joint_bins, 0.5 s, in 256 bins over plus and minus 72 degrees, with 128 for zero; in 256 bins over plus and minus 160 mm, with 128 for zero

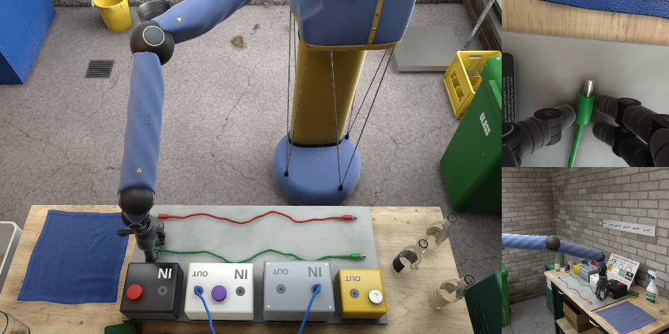R joints 91 51 -121 55 -65 17 -81, 842 -720 38, -2 0 -100, -100 1 2, 19, tips 0 -22 177, 15 19 178, -15 19 178. Torso joints 874. Base. Camera 1317 -385 1283, -53 -1 -85, 2 100 -2

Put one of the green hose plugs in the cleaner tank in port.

128 128 128 128 128 128 128 25 128 128 129 128 129 128 128 123 128 128 128 128 128
